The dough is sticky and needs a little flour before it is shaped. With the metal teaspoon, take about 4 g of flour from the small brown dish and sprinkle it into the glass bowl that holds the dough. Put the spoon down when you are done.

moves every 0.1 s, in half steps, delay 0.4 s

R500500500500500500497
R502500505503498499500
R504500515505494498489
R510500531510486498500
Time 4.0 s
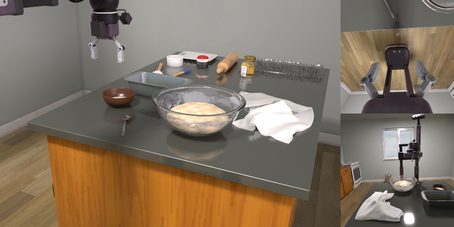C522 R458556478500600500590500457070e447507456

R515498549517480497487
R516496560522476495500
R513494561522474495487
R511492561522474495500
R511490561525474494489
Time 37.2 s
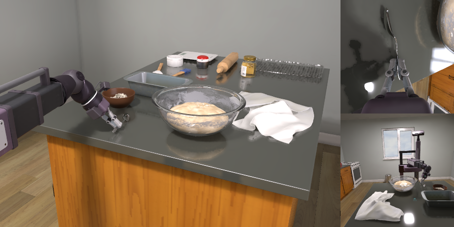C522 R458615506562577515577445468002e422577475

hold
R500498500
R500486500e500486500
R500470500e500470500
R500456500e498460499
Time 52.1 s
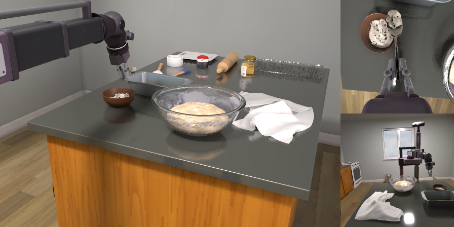C522 R462584539511593536595500470007e447538500

R568500430499508497500
R566500429499506497500
R565502431495506497500
R565506433486508496500
R562508439476506491500
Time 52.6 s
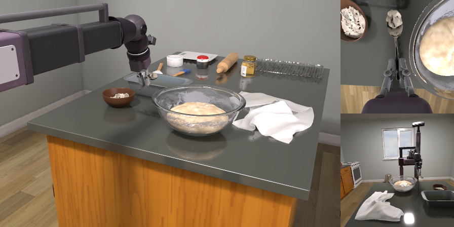C522 R481584520513593535594501465007e462538482

R557508445468502487500
R546506458467498486500
R537502469465496486500
R528496478466496484500
R522492486466494482500
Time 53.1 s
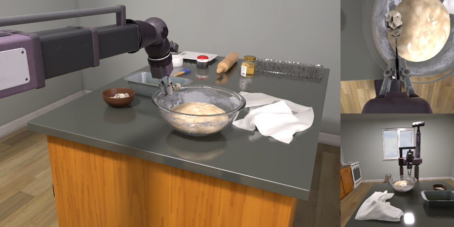C522 R499585501519596522591491461007e475538470

R518488491469490481500
R514484493469488481500
R514480493469488481500
R514478493471488482500
R514476493471486482500
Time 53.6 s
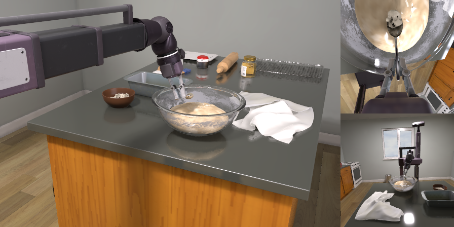C522 R508584494533594494590466472007e478538475

R515472492471486482500
R515470492473484483500
R514470493473484483500
R514468493473482483500
R514466493473480483500
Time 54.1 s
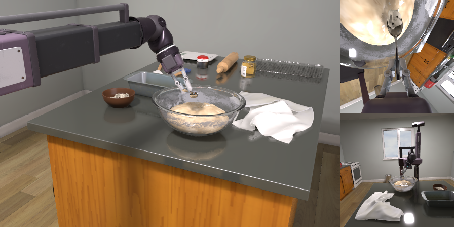C522 R512579492551582474584447495007e475538483

R514466493475480484500
R516466494475480484500
R517466492475478484500
R517466492476478486500
R514466493476478486500
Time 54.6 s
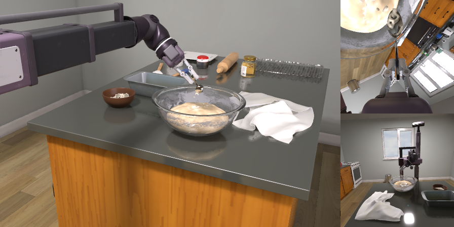C522 R516570490568565465573436524007e471538485

R514466493476476484500
R514468493477474487500
R515470492477474487500
R514470493480474486500
R514470493483472485500
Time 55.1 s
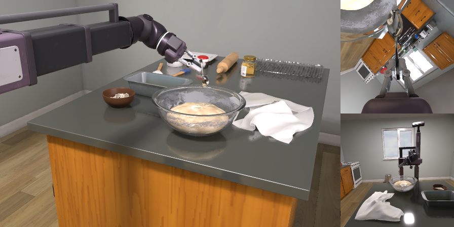C522 R520561488583546468556437553007e468538483

R512472493483470485500
R512474493484470486500
R510478494490478489500
R505486494494486490500
R501492498495492496500
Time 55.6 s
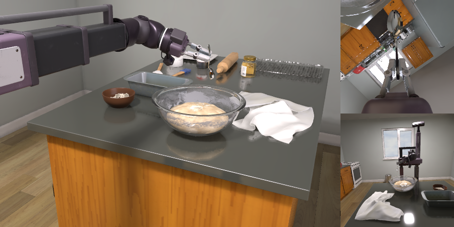C522 R524553486594530483532444576007e466538474

hold
hold
hold
R495502502506504501500
R485506504510508502500
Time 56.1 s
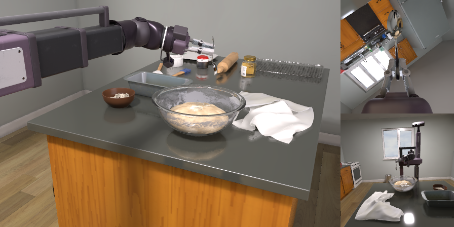C522 R526549485598521496515448584007e465539466

R471512511514514507500
R460518514522520510500
R455524516525522512500
R455526516527520513500
R456530515526520515500
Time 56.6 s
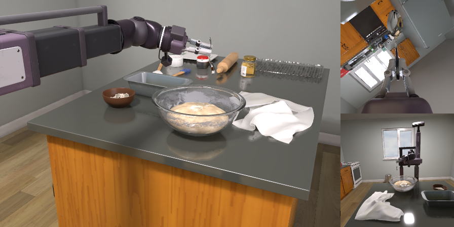C522 R522550486597524492521443579007e463538469

R456532515525520516500
R456534515525518516500
R456534515525516516500
R458536514526516519500
R457536515526516519500
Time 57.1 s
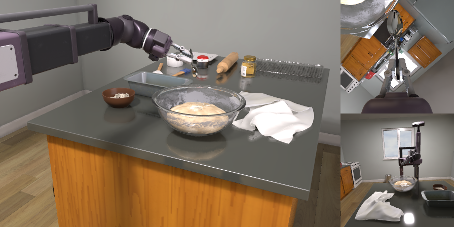C522 R511557490591538482541431560007e456538476

R457536515526514519500
R458536514526512521500
R459536512525512523500
R458536514525510523500
R458534514527510524500
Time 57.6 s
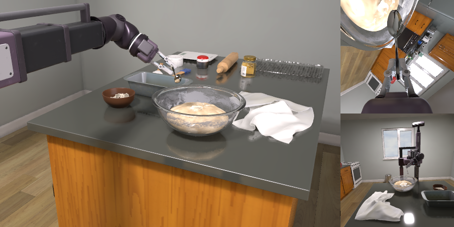C522 R499566494580557480560427534007e450538481

R459532512527508524500
R459530512525506523500
R459528512524506524500
R461524513525506527500
R461520513525504527500
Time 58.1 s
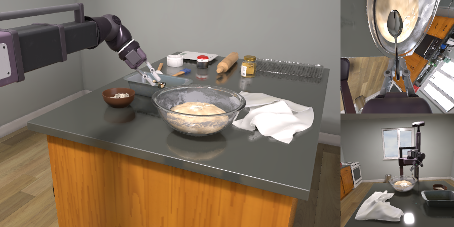C522 R487575497564576489577437510007e447538480

R461518513525504527500
R461516513525502527500
R464512512523500526500
R464508512523500526500
R464506512523500526500
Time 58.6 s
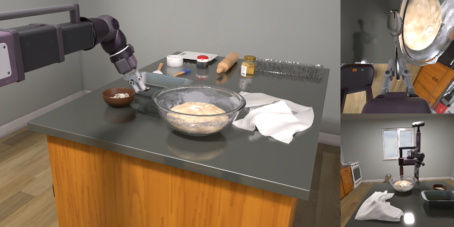C522 R476582501544590506590457493007e445538476

R464502512522498528500
R466498511521498525500
R472494509517498521500
R480494506511496514500
R489496504506498510500
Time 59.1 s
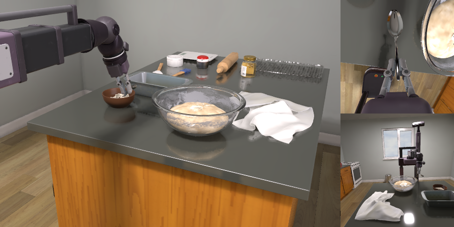C522 R465585504520594526597483485007e445538470

R495498502
R500500500502500501500
R500500500
hold
hold
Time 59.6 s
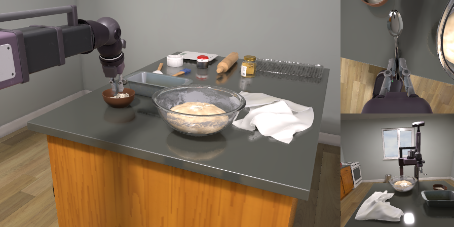C522 R460584506505593537599500486007e446538466

R500508500e500508500
R500520500e500522500
R500534500e502534501
R500546500e501540503
R500556500e502544505
R500556500e502544505
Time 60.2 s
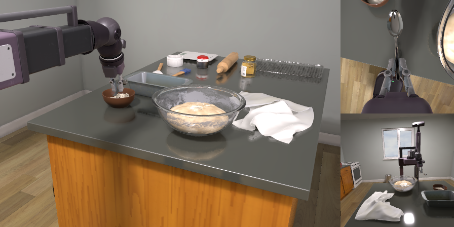C522 R460584506505593537599500486007e446539465

R500556500e503544504
R500556500e501542503
R500554500e502542501
R500554500e502542501
R500554500e502544501
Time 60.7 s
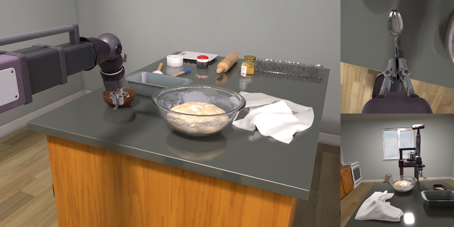C522 R460597506505593536599500486007e446553466

R500554500e502542501
R500550500e501544498
R500540500e500542496
R500524500e500526496
R500508500
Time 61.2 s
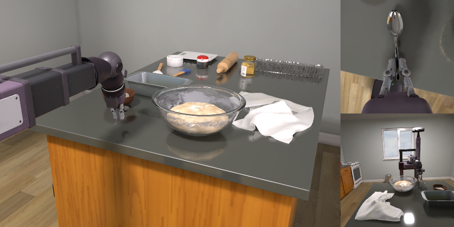C522 R460608506505593536599500486007e446563466

hold
hold
R500500500500500500540
R500500500500500500540
R500500500500500500540
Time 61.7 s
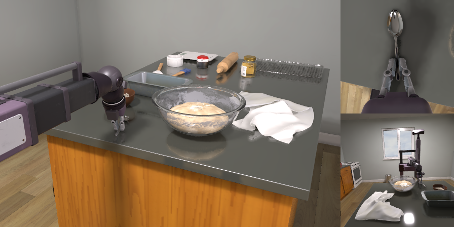C522 R460616506505593537599500486007e446571465

R500500500500500500536
hold
hold
hold
hold
hold
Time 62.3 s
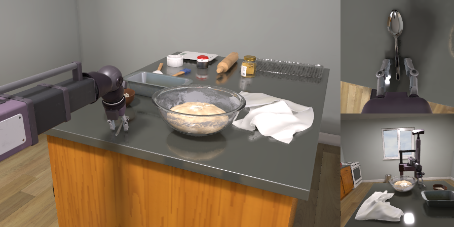C522 R460616506505593537599500486044e446571465

hold
R500496500
R500486500e502486501
R500470500e502470501
R500456500e501460498
R500446500e500456496
R500444500e500456496
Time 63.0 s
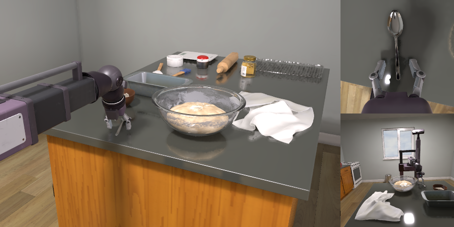C522 R460616506505593537599500486049e446571465

R500444500e500456496
R500446500e501458498
R500446500e501458498
R500446500e502458501
R500454500e503458504
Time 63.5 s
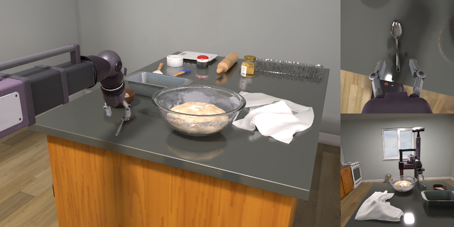C522 R459604506506592539599500486049e446560465

R500468500e502466505
hold
hold
hold
hold
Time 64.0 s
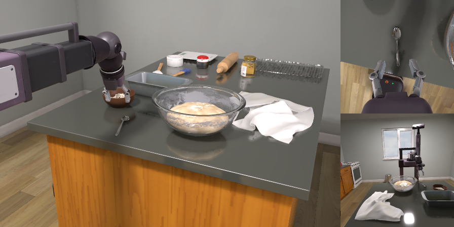C522 R459592506505592538599500486049e446548465

hold
hold
hold
hold
hold
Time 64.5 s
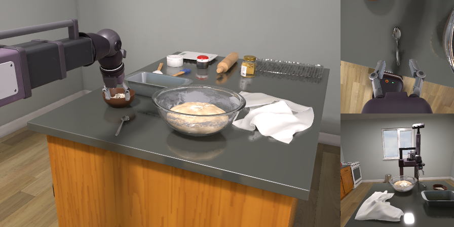C522 R459591506505593537599500486049e446546465

hold
hold
hold
hold
hold
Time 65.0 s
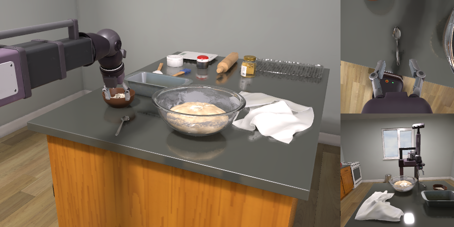C522 R459591506505593537599500486049e446546465

done
